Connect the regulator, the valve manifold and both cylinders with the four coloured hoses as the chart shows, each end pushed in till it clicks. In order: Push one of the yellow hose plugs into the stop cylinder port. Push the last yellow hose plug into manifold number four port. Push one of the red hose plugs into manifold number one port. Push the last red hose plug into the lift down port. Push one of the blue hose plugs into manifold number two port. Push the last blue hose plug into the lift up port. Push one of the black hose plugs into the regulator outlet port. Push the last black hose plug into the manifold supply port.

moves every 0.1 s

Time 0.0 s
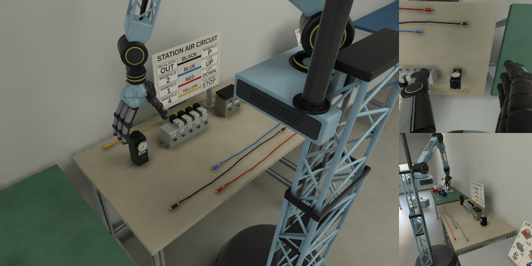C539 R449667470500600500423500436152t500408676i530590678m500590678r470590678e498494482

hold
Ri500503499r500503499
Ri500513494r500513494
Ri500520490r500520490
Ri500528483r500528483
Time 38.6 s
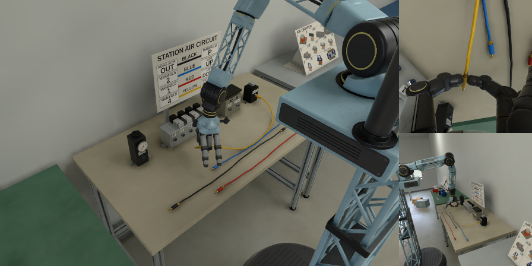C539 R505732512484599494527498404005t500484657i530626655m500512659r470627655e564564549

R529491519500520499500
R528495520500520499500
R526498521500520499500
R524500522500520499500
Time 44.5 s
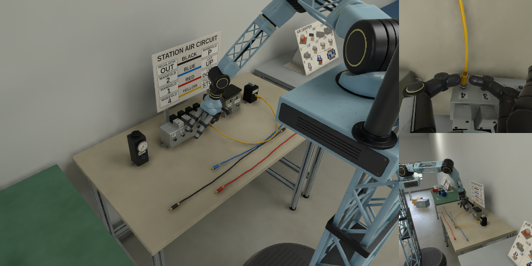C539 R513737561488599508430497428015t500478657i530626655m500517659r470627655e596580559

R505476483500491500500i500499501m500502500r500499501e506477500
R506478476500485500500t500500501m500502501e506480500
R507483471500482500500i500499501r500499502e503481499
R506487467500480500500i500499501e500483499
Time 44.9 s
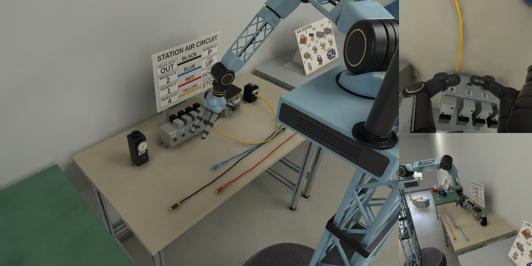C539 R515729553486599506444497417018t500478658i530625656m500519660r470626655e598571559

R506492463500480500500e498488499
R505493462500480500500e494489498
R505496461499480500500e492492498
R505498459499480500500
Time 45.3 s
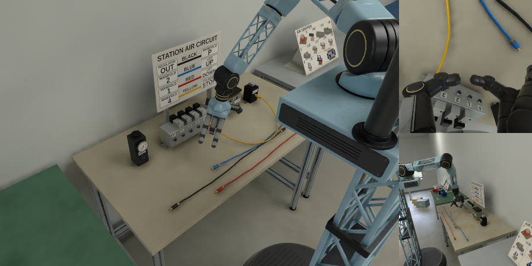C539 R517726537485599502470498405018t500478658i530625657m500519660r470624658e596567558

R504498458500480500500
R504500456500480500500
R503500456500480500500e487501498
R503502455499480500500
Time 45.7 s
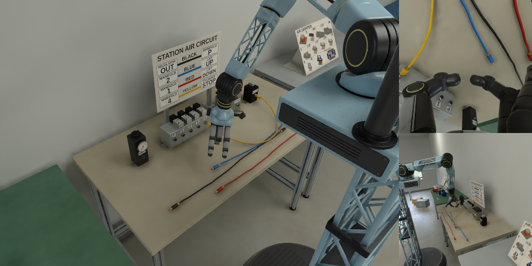C539 R519726518485599498502498400018t500478658i530625657m500519660r470624658e591566557

R503503454499480500500
R503504454499480500500
R502504453500480500500
R502505453500480501500
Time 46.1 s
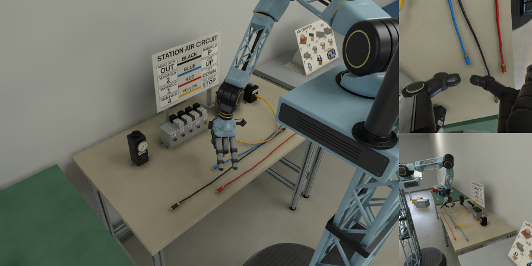C539 R520728499486599493530498405018t500478658i530625657m500519660r470624658e582569555

R502505453499480501500
R502506454499480500500e472512492
R501507454499481500500e468514489
R501509457500481500500e465513487
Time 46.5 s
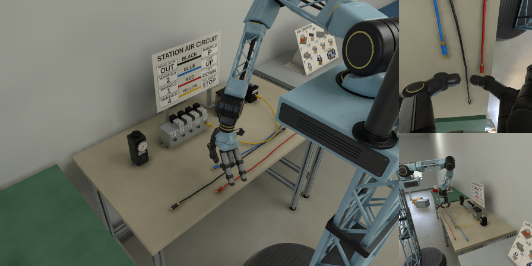C539 R520731480487599489555498417018t500478658i530625657m500519660r470624658e570574552

R500509460500481500500e464510486
R500510465499482500500
R500511471499484500500
R501512481500487500500
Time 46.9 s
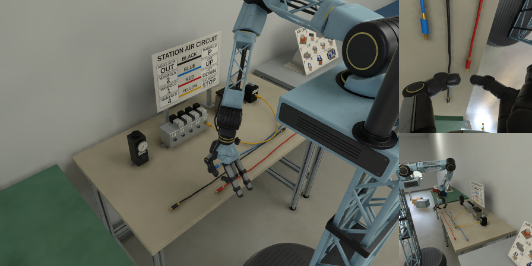C539 R520735467490599486574497433018t500478658i530625657m500519660r470624658e557578546

R500511488500490500500
R500507495
hold
hold
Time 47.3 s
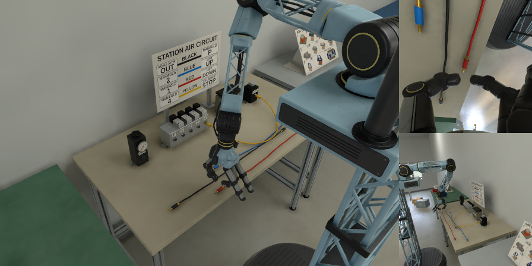C539 R520737465491599485578497437018t500478658i530625657m500519660r470624658e552580544

hold
hold
R503509502
R507518504
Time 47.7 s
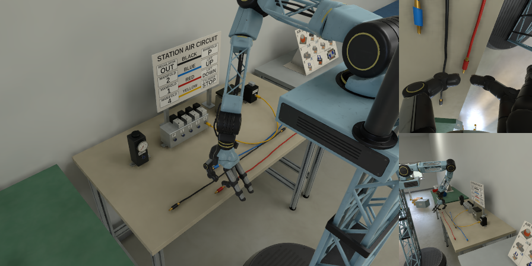C539 R521740465491599485578497437018t500478658i530625657m500519660r470624658e552581544

R508525504499499500500
R505525503
R502521501
R501514500
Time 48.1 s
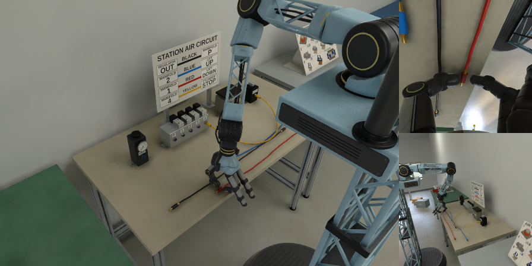C539 R522749466492598484579497438018t500478658i530625657m500519660r470624658e553590544

R500508501
R500505500
R500504500
hold
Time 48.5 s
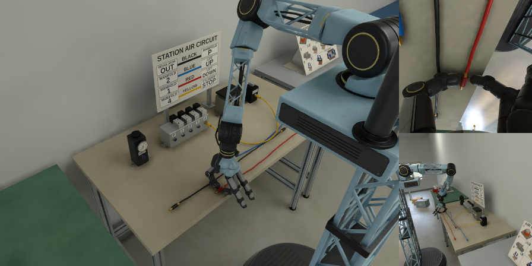C539 R522751466491598484579497438018t500478658i530625657m500519660r470624658e553592544

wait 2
Rt500503500m500497500
Rt500505500m500495500
Rm500495500
R500501500t500504501m500495500
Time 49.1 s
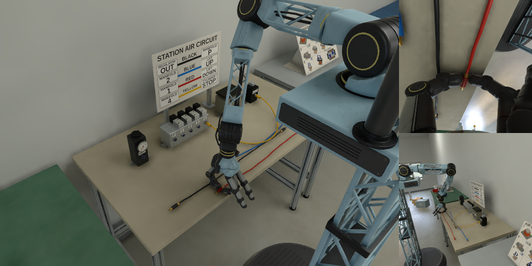C539 R522751466491598484578497438010t500482657i530625657m500515660r470624658e554592544

Rt500501499i500499501m500495498
R500501500t500507495i500494505m500485491r500497502
Rt500514491i500493506m500475483r500494505
Rt500516490i500492506m500474481r500491507
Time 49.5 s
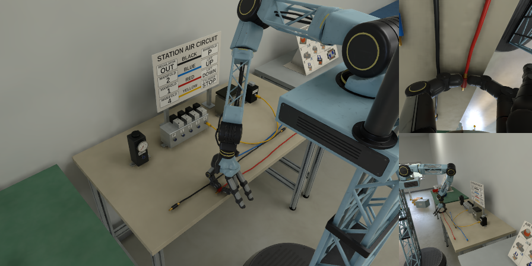C539 R522751466491598484578497438006t500483656i530619661m500512658r470617664e554593544

Rt500517490i500492506m500474483r500493505
Rt500518490i500492506r500495504
Ri500492505r500499501
Ri500492505m500474483
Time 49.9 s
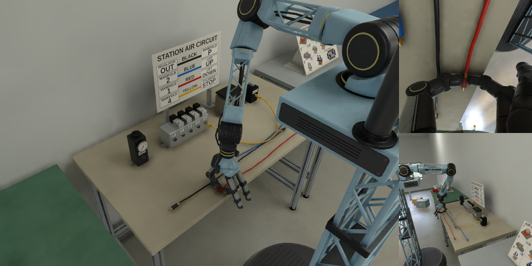C539 R522751466491598484578497438005t500484657i530609668m500512659r470609670e554592544

Ri500492505r500499500
Ri500508495r500507495
Ri500517488r500507495
Rr500507495
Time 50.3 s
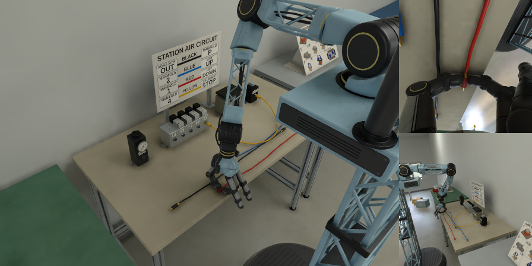C539 R522751466491598484578497438005t500484657i530618663m500512659r470613667e554592544

Ri500512490r500506495
Rr500507494
Rr500510492
Rr500510492
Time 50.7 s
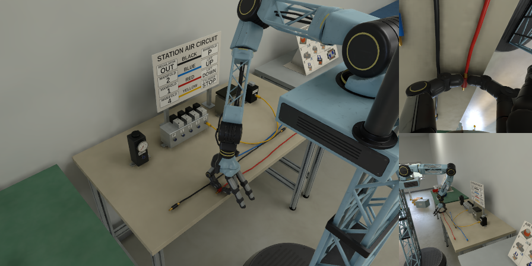C539 R522751466491598484578497438005t500484657i530626656m500512659r470622660e554592544

hold
hold
hold
R500493500
R500485501500501500500
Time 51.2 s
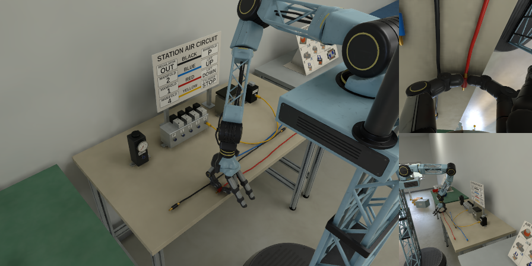C539 R522750466492598484578497438005t500484657i530626656m500512659r470624657e554592544

R499475505500506500500e513483508
R499469509500511500500
R497468514500516500500
R496472517501519500500
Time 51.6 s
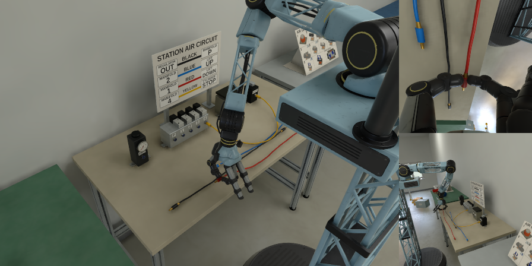C539 R522737470489598486567497425005t500484657i530626656m500513659r470624657e561584548

R494478519500520500500
R494482522500520499500
R493486523500520499500
R492490523501520500500
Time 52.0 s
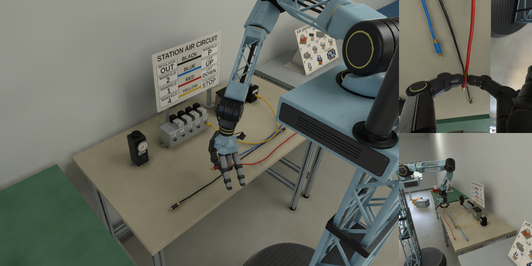C539 R519731479487599490543497410005t500484657i530626656m500513659r470624657e571579553

R492494523500520500500
R492495524500520500500e523504507
R491497524500520499500e520506506
R490499524501520499500e520509506
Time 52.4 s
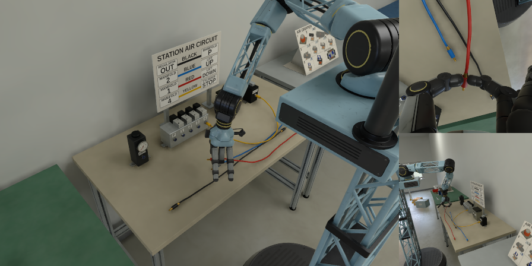C539 R516729489485599494516496401005t500484657i530626656m500513659r470624657e580581556

R489501524501520500500e516510504
R489502524500520500500e514510503
R489504524500520500500e514512503
R488504524500520500500e512513502
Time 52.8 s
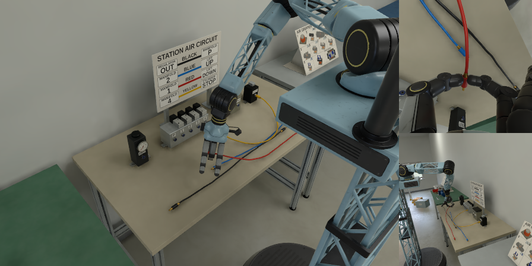C539 R511730499485599499487497401005t500484657i530626656m500513659r470624657e587585557

R487505525501519500500e508513501
R487506525500520499500e508514501
R486508524500520499500
R485508525500520500500
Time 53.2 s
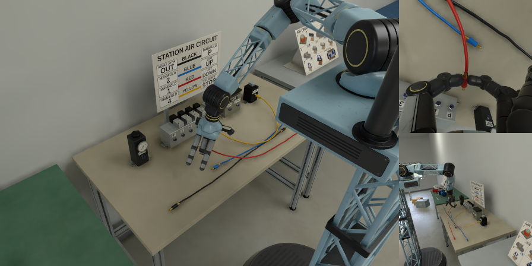C539 R506733509486599503460497408005t500484657i530626656m500513659r470624657e590590557

R484510524501520500500
R483510526501520500500e500518498
R481511526500519500500e497519497
R480511527500517500500e497518497
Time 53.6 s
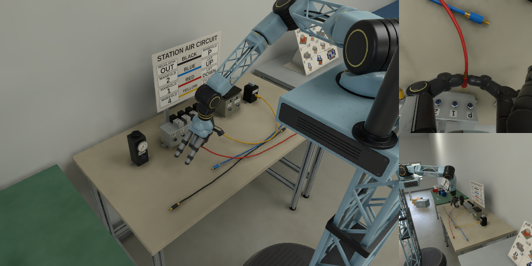C539 R499737520488599506436497423005t500484657i530626656m500513659r470624657e589597557

R480509525500511500500
R482508522
R484505517
R488503513
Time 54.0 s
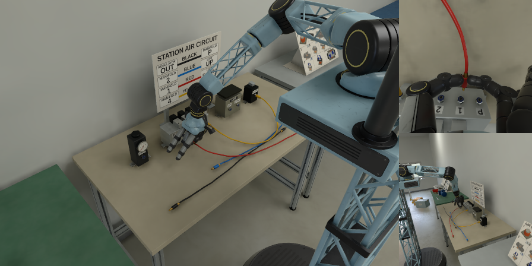C539 R492740528489599507431497427005t500484657i530626656m500513659r470624657e586600555

R493500507e498503499
hold
hold
hold
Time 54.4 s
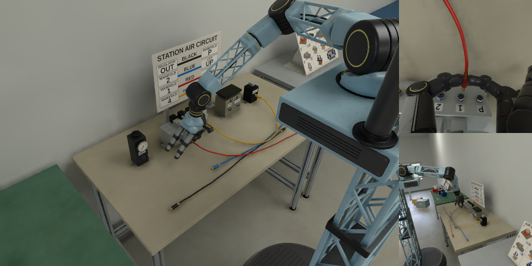C539 R491740530488599507431497427005t500484657i530626656m500513659r470624657e585600555

hold
R500500500500501500500
hold
R500500501
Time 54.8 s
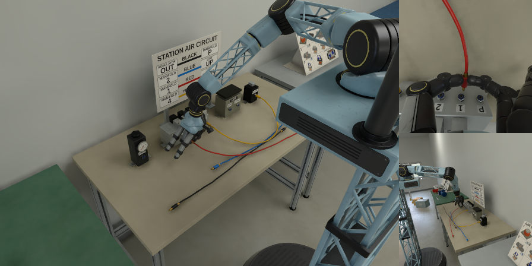C539 R491740530488599507431497428005t500484657i530626656m500513659r470624657e585601555

R496501506
R492501511500502500500
R492500511
R494500508
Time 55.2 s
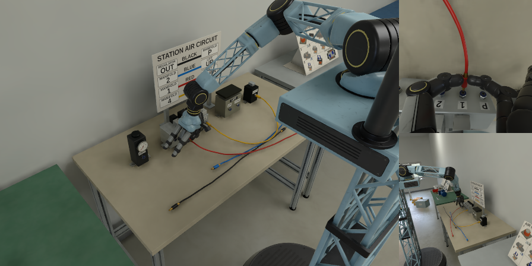C539 R488740533488599507430497429005t500484657i530626656m500513659r470624657e584600555

R496500505
R497500504
R497500504
R496500505e501501500
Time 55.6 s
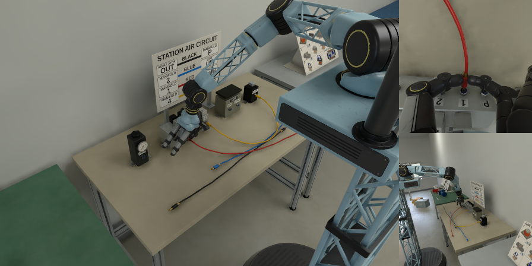C539 R487740535488599507430497429005t500484657i530626656m500513659r470624657e583600554

R496499505e501502500
R496500506
R495500507
R494500507
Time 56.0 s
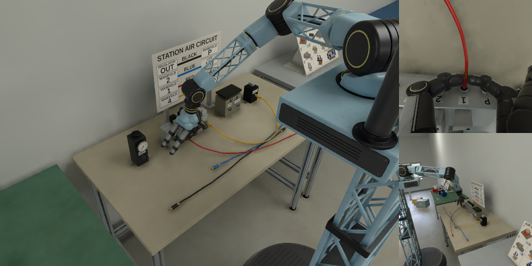C539 R486740536488599507430497429005t500484657i530626656m500513659r470624657e582601554

R495499507
R494499508
R494500508
R494499508
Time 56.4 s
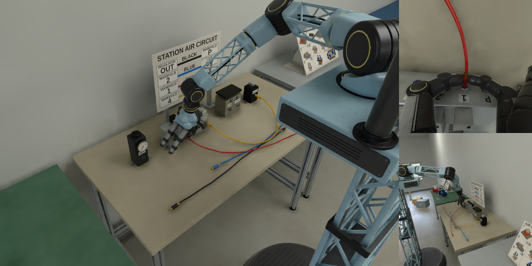C539 R485740538488599507430497429005t500484657i530626656m500513659r470624657e581601554

R496500506
hold
hold
R497500504
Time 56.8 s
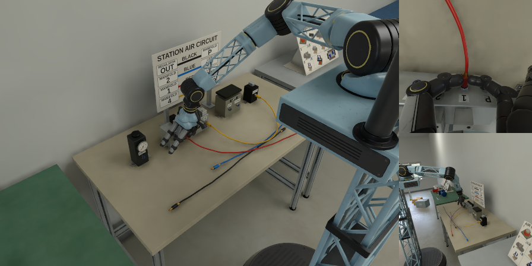C539 R485740538488599507430497429005t500484657i530626656m500513659r470624657e581601554

R498500503
R500500501
R501501499
R502501499
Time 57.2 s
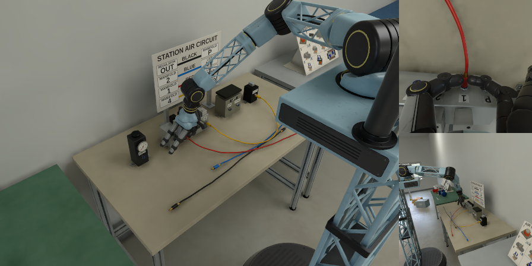C539 R485740537488599508430497429005t500484657i530626656m500513659r470624657e581601554

R501501499500500500500
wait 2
Rt500513493m500479488
R500501500t500504498m500492497r500501499e502503500
Rt500499500m500499500r500501500e503504500
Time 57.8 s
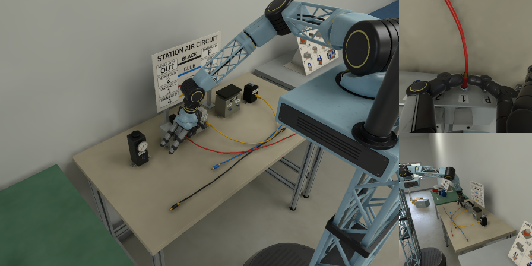C539 R485740537488599508430497429006t500484657i530626656m500513659r470624657e582601554

R500501501m500500499
Rt500499499m500500499
R500500500m500500499
R502495499t500497500m500502500
R505488499t500495500m500504500
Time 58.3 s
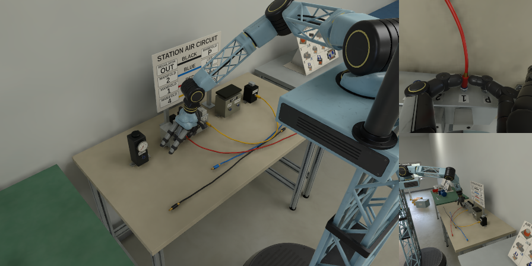C539 R485740537488599508430497429010t500482657i530626656m500515659r470625657e582601554

R512481499t500496500
R520477500t500498500i500499500e519482507
R532478504t500500501i500499501m500501501e531480509
R542481507t500500501e538480509
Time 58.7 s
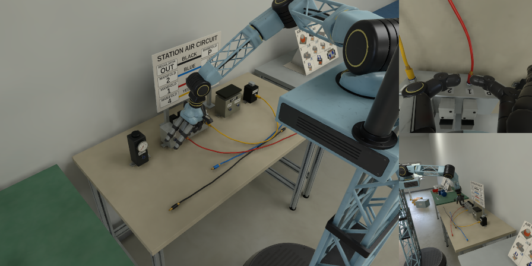C539 R493732537488599508430497429017t500478657i530625656m500519659r470625657e590593557

R550484510e546477509
R553487510e549480507
R555490512500502499500e548484504
R554492514500504499500e548485502
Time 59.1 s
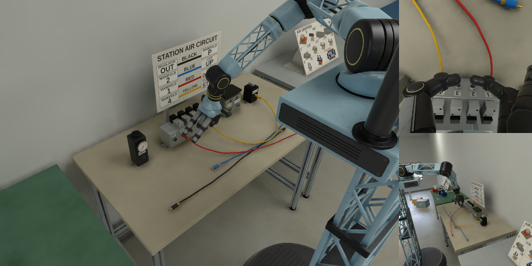C539 R514726541488599508429497429017t500478658i530625657m500519660r470625657e609585560

R554494514500508500500e550487500
R555496514500511500500e550489498
R554494515500513500500e551490496
R554494515500514500500e550490493
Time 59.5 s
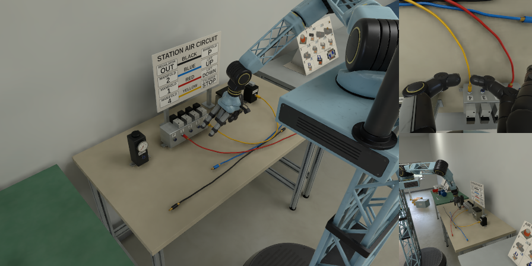C539 R536723547489599510420497440017t500478658i530625657m500519660r470625657e630581559

R554496515500514500500
R554497516500514499500e549492489
R553497516500514499500e549493487
R553497516500515500500e547492485
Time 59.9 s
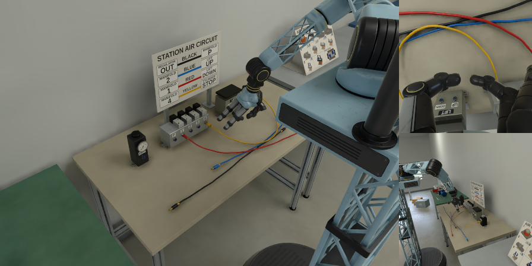C539 R555722552491599512411497455017t500478658i530625657m500519660r470625657e651578554

R553496517500515500500e547490483
R554498517500515500500e546492481
R553497517500515499500e541492481
R553497517501516499500e539492480
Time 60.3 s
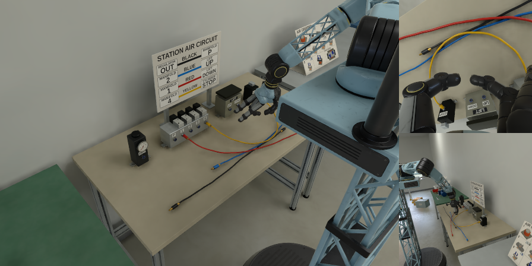C539 R580721560493599514403497477017t500478658i530625657m500519660r470625657e669574546

R553498517501516500500e537491479
R553498518501516500500e536491478
R553497519500515500500e533490478
R553499518500516499500e533494477
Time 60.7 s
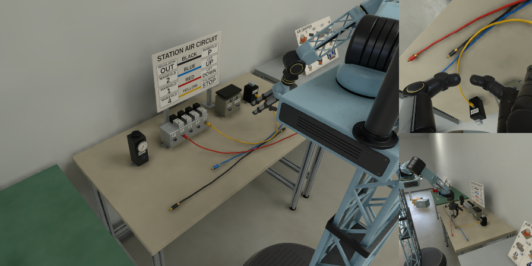C539 R601720567496599516400496499017t500478658i530625657m500519660r470625657e684570537

R553499518500516499500e529495478
R553499518501516500500e527494478
R553498519501516500500e524493479
R553500518500517499500e521495481
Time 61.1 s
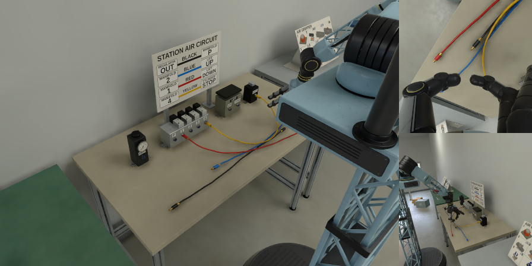C539 R623719574500599517402496522017t500478658i530625657m500519660r470625657e695568528

R551500518500518499500e519498482
R548501518501517500500e519499482
R543502516501516500500e516501485
R539503514500515499500e510503490
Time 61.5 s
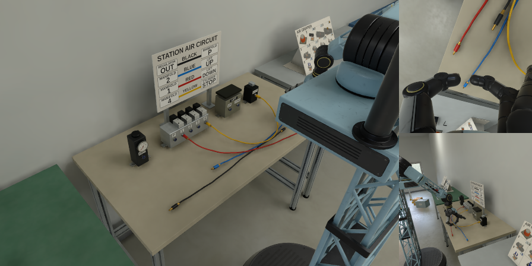C539 R641719580504599517409497542017t500478658i530625657m500519660r470625657e703567521

R532504512500514499500e507505493
R526505511501513499500e507505493
R519505508501511499500e505507496
R513507504500508500500
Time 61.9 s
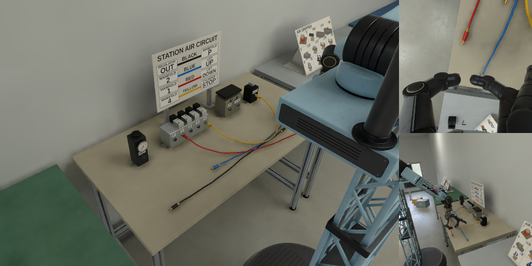C539 R655722585508598515420497560017t500478658i530625657m500519660r470625657e706570518

R506505503500504500500
R502503500
hold
hold
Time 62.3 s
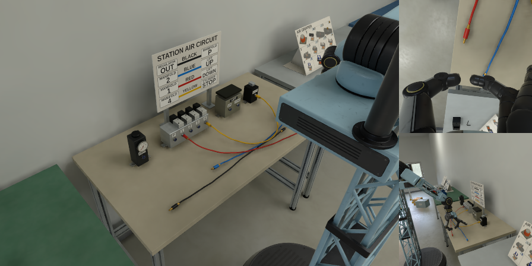C539 R656723585508599515422497563017t500478658i530625657m500519660r470625657e706571518

R500500500
R497502497
R490504490500501500500
R484510482500502499500e498510503
